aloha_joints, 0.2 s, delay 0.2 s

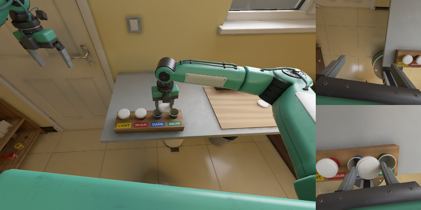R joints 86 18 -89 102 86 -91 71, 519 13 116, 0 -1 -100, 23 -97 1, 58. L joints 115 69 -97 97 -79 105 -151, 544 466 310, 0 0 -100, 0 -100 0, 110. Torso joints 653. Base. Camera 133 10 580, 65 6 -76, 9 -100 0
[2.007, 1.204, -1.690, 1.686, -1.381, 1.838, -2.643, 1.00, 1.499, 0.310, -1.558, 1.778, 1.496, -1.582, 1.238, 0.53, 0.653, 0.000, 0.000, 0.000]

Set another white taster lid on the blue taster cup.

[2.007, 1.203, -1.689, 1.687, -1.380, 1.838, -2.641, 1.00, 1.491, 0.234, -1.580, 1.745, 1.484, -1.558, 1.282, 0.51, 0.653, 0.000, 0.000, 0.000]
